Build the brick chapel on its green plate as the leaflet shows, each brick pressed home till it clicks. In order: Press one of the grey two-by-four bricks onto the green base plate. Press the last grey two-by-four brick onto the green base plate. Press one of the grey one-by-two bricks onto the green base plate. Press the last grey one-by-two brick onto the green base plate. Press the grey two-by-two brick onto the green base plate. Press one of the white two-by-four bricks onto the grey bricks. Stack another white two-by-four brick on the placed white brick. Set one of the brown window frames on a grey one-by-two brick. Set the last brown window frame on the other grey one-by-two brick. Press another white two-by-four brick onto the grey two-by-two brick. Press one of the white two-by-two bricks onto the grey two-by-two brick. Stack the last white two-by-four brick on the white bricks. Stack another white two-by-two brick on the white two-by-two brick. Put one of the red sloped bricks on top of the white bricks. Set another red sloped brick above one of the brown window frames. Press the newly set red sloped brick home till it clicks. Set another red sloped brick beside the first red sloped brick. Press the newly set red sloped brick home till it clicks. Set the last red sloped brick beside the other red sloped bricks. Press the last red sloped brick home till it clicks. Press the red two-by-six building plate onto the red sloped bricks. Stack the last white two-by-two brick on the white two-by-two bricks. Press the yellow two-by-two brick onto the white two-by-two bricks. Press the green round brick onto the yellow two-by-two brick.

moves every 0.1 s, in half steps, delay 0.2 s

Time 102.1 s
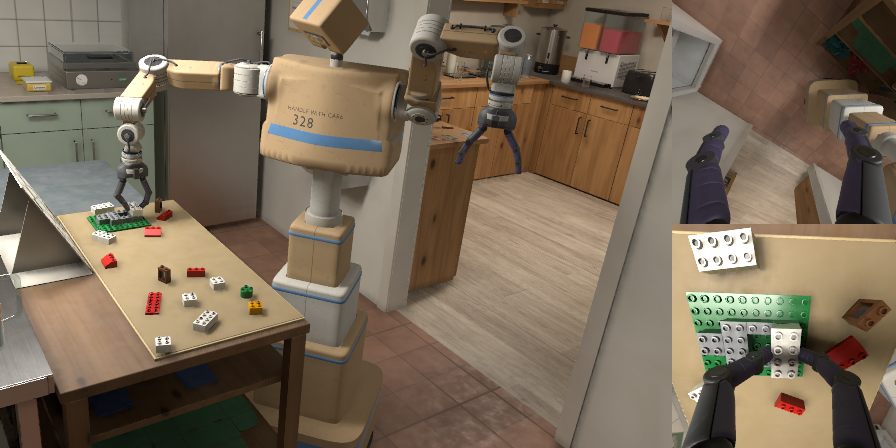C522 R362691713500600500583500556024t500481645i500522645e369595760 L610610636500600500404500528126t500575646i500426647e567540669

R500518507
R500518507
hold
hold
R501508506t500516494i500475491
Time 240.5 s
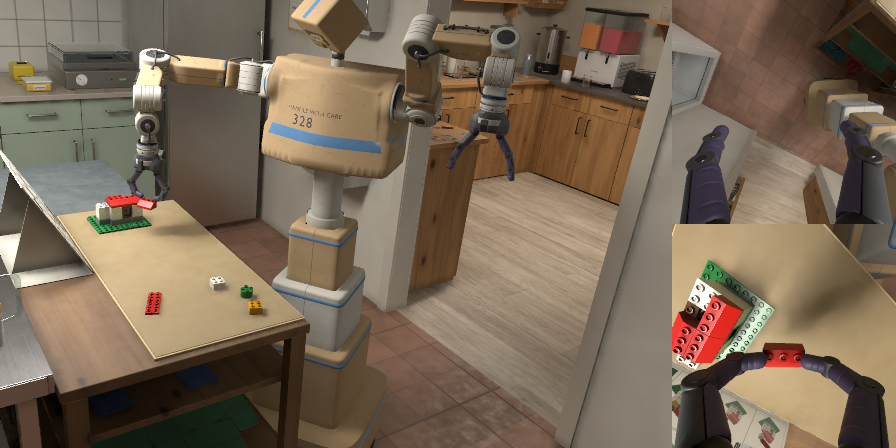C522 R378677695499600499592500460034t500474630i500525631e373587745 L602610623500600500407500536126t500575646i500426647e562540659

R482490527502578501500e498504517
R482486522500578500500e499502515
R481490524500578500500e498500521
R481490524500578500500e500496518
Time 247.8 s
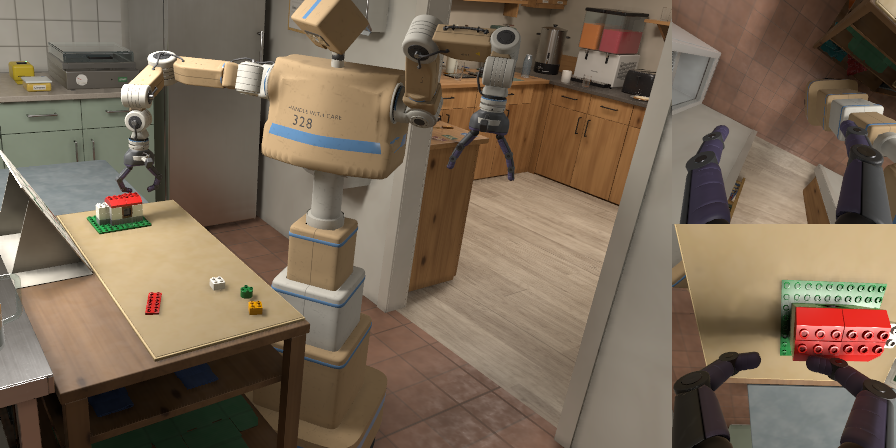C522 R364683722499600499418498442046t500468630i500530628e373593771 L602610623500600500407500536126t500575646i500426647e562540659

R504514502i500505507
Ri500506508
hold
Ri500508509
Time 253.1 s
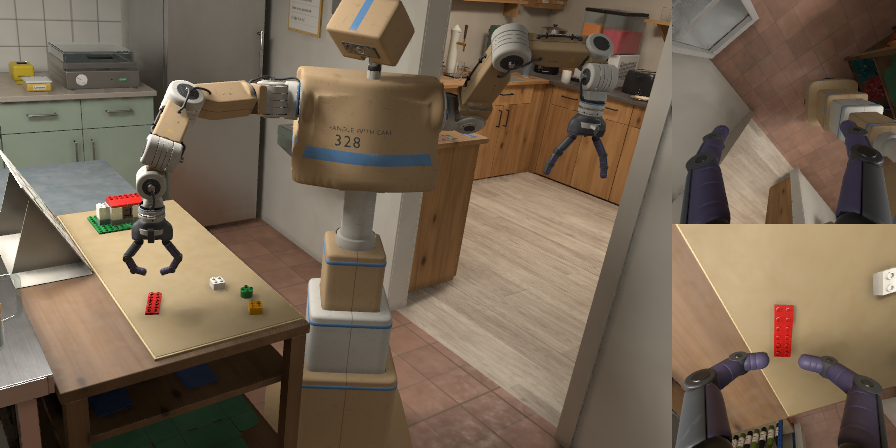C522 R410683589501600500599499517030t500476630i500523630e417589638 L665610636500600500400500494126t500575646i500426647e614540651

hold
hold
hold
hold
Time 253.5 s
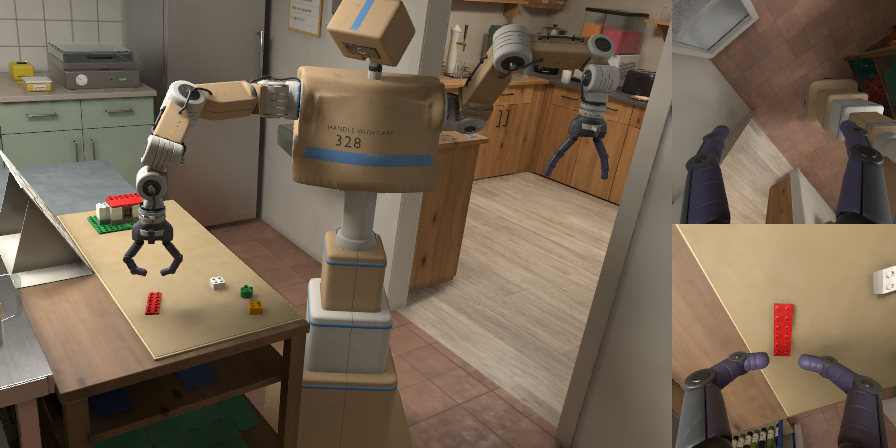C522 R411683589500600500599500517030t500476630i500523630e417589638 L666610635500600500400500494126t500575646i500426647e614540651

R502508503
R501522504
R499536506
R499542506
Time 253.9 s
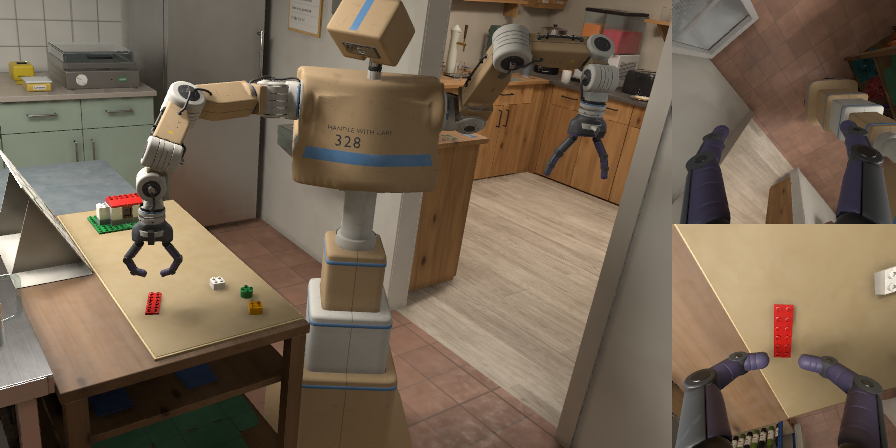C522 R410684589500600500599500517030t500476630i500523630e417590638 L666610635500600500400500494126t500575646i500426647e614540651

R498538504
R500528503
hold
R502502503
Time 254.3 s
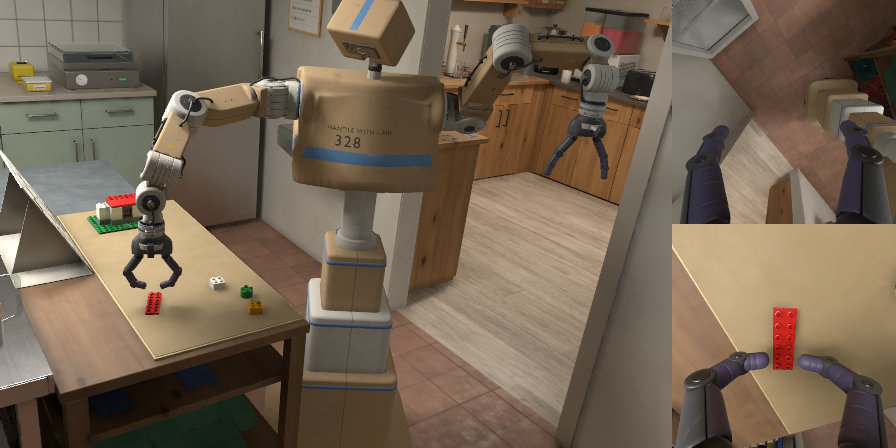C522 R410693589501600500599499517030t500476630i500523630e419595637 L666610635500600500400500494126t500575646i500426647e614540651

hold
hold
R502508503
R502520503498498501500
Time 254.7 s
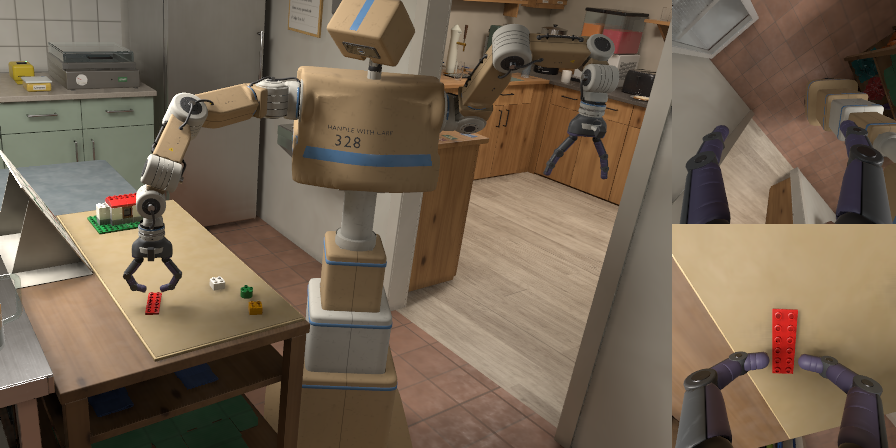C522 R410694589500600500599500517030t500476630i500523630e419597637 L666610635500600500400500494126t500575646i500426647e614540651

R502528503
R501526502
R500518503
R501510504500500500500
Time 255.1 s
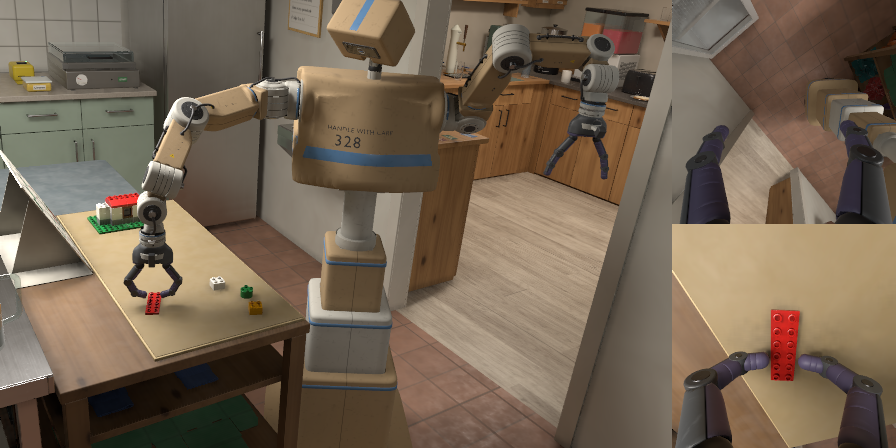C522 R410699589500600500598500518030t500476630i500523630e420599636 L666610635500600500400500494126t500575646i500426647e614540651

hold
R502498503
hold
hold
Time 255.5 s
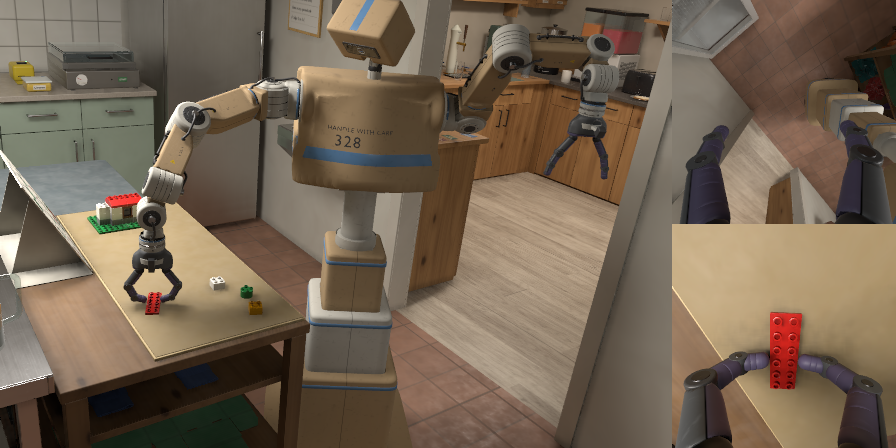C522 R410701589500600500598500518030t500476630i500523630e421601636 L666610635500600500400500494126t500575646i500426647e614540651

Rt500505500i500495500
hold
Rt500505500
Rt500503500i500495500
Rt500502500i500495500
Rt500502500i500495500
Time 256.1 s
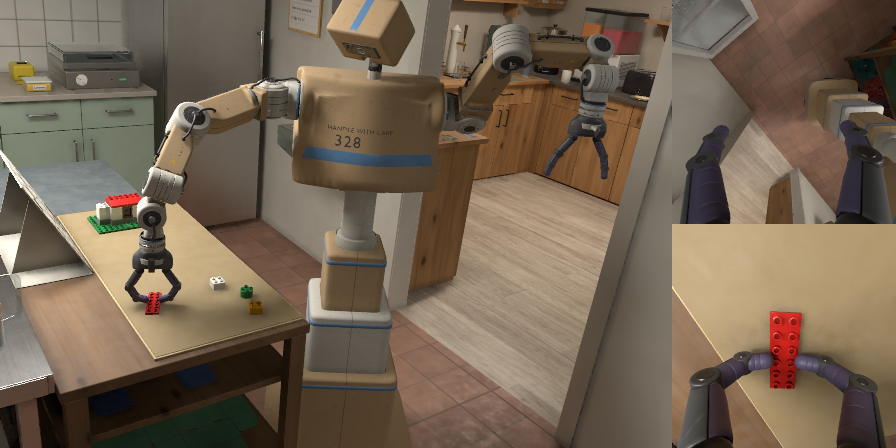C522 R410701589500600500598500518021t500481630i500519630e421602636 L666610635500600500400500494126t500575646i500426647e614540651

Rt500498500i500499500
Rt500502498i500495497
Rt500505496i500491495
R501494504t500508495i500489493
R499482506500502500500t500507496i500489494
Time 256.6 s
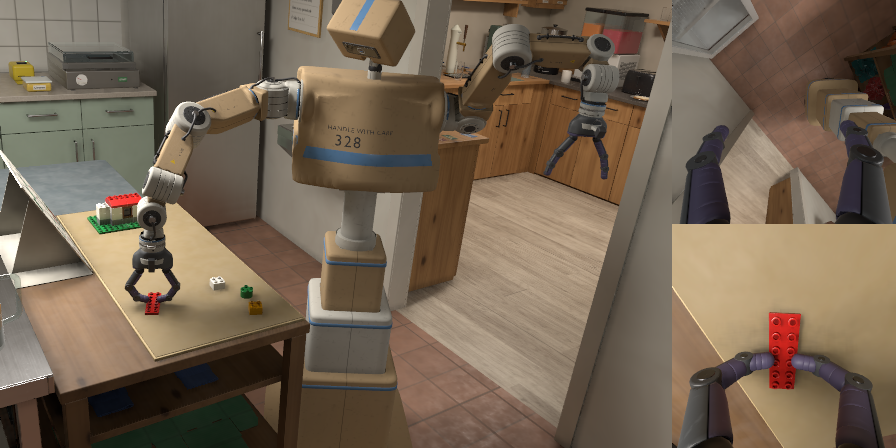C522 R410701589500600500598500518017t500481630i500515631e421602636 L666610635500600500400500494126t500575646i500426647e614540651

R497468510500506500500t500508496i500487494
R493452523500516500500
R488442540500526500500
R484442548500534500500
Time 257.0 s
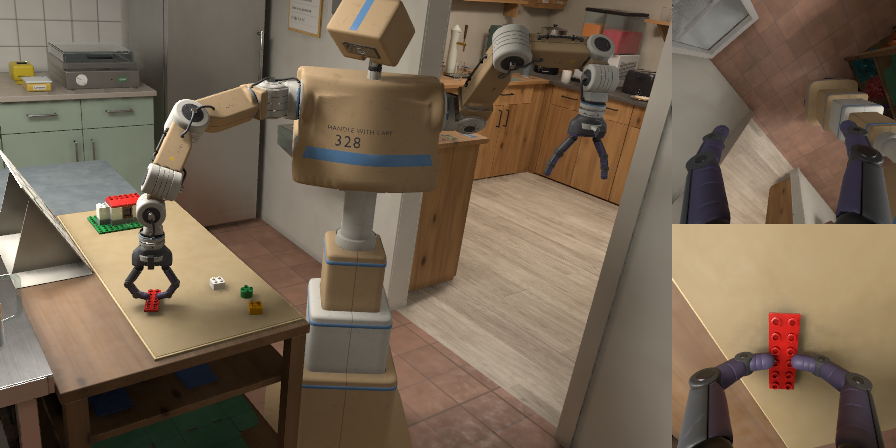C522 R410699590500600500599500516017t500482630i500515630e420600637 L666610635500600500400500494126t500575646i500426647e614540651

R482446549500538500500
R481450547502540499500
R483452546502540499500
R481452547503540500500
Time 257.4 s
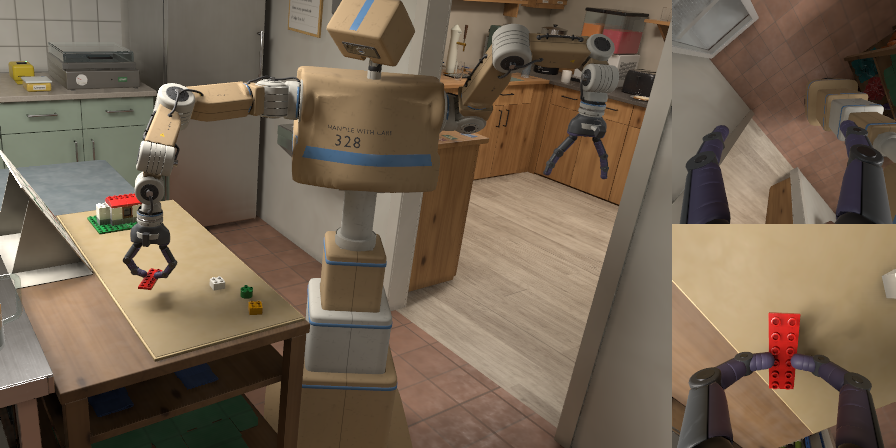C522 R406688598500600499600500494016t500482630i500515631e409592647 L665610635500600500400500494126t500575646i500426647e614540651

R481452550503538500500
R482454549500534500500
R483462546500528500500
R487476538502520499500
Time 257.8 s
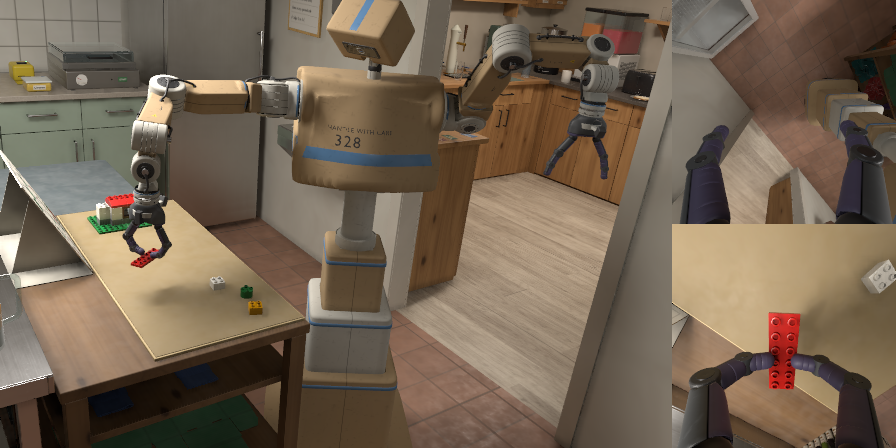C522 R402678607500600500594500466016t500482630i500515631e402589657 L665610635500600500400500494126t500575646i500426647e614540651

R490488530502512499500
R496496518501506502500t500507496i500489494
R501496507501502502500t500506497i500491495
hold
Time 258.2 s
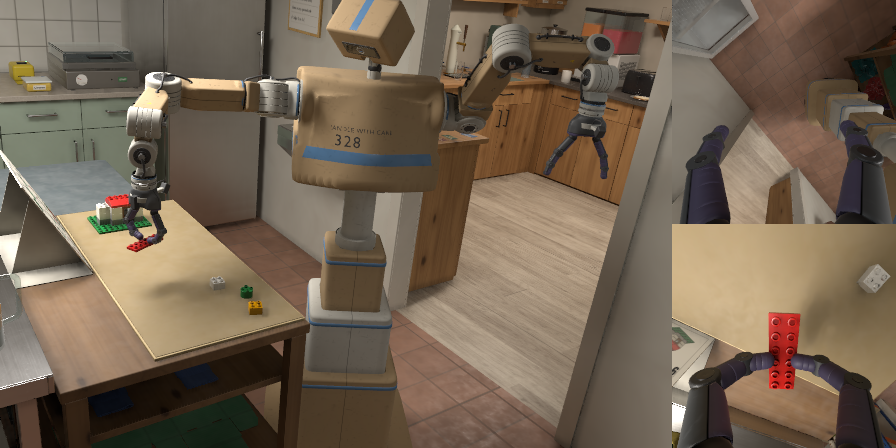C522 R399673615500600500588500452017t500482630i500515631e398589666 L665610635500600500400500494126t500575646i500426647e614540651

hold
Rt500505498i500493496 B500500499
Rt500504498i500494497 B497497492
B491492478
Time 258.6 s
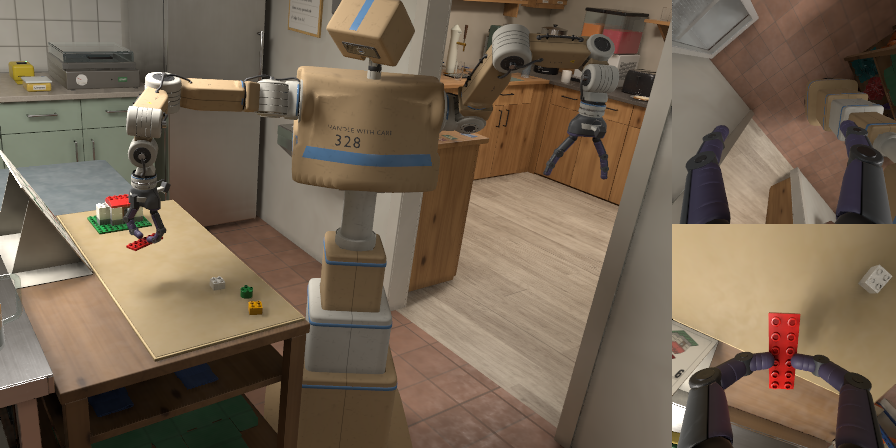C522 R398673616500600500587500451017t500482630i500515631e398589666 L665610635500600500400500494126t500575646i500426647e614540651

B484486462
R495500507499500498500 B479481447
B474477436
B471476430
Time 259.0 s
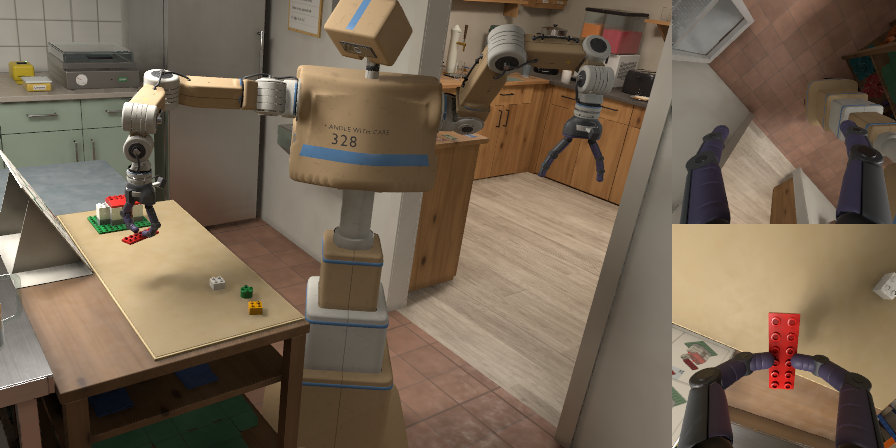C522 R391673627499600501584501446017t500482631i500515631e393589678 L659610630500600500400500500126t500575646i500426647e608540650

B469475427
B470475428
B474477435
B478480444
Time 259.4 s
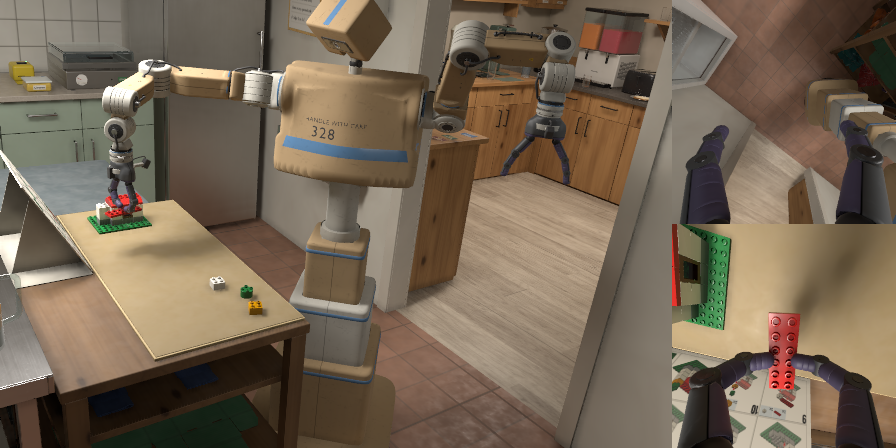C522 R368674668500600500572500431017t500482631i500515631e381590718 L631610620500600500402500519126t500575646i500426647e586540648

B483484457
B489490473
hold
hold
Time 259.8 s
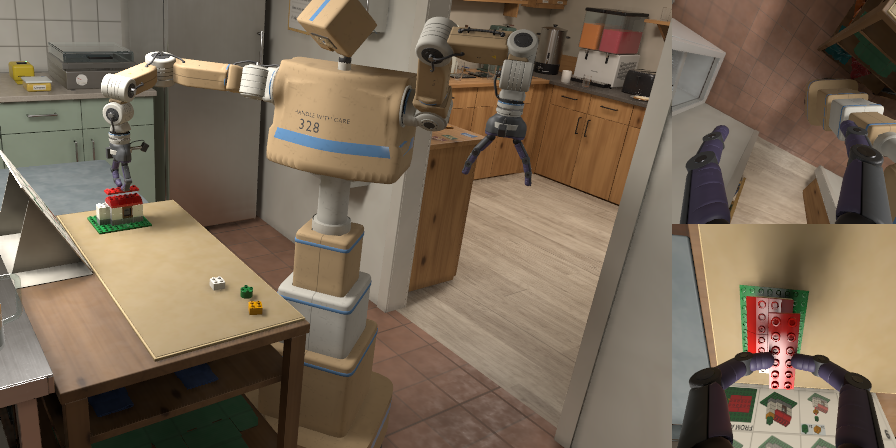C522 R356674705500600500560500420017t500482631i500515631e377589751 L608610615500600500406500535126t500575646i500426647e569540649

hold
hold
hold
hold
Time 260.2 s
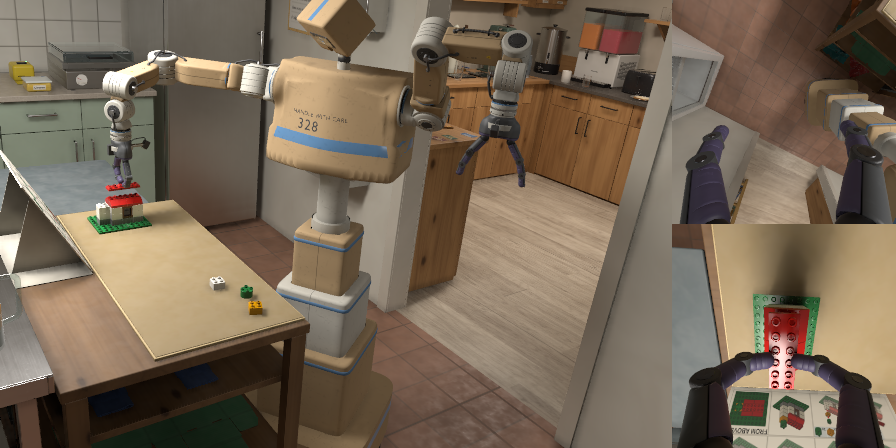C522 R356673709500600500558500419017t500482631i500515631e377589755 L606610613500600500407500537126t500575646i500426647e566540650

hold
hold
hold
hold
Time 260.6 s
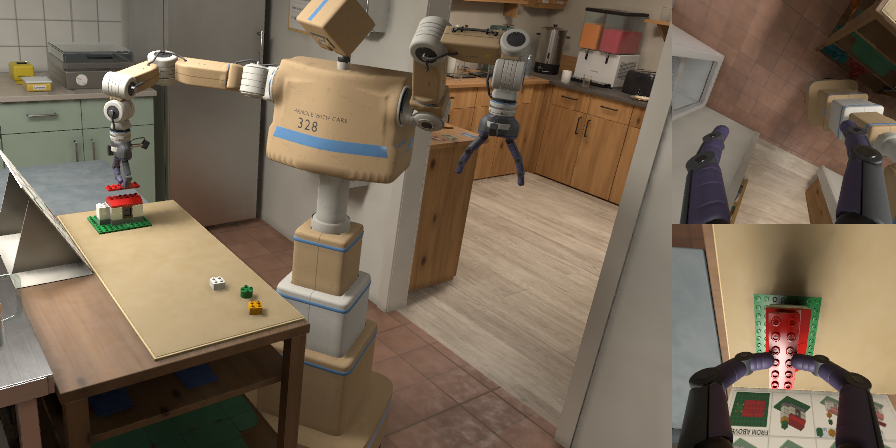C522 R355674710500600500558500419017t500482631i500515631e377589755 L605610614500600500407500537126t500575646i500426647e566540650

R507500499
R510504494500502500500
R509514496
R505522498
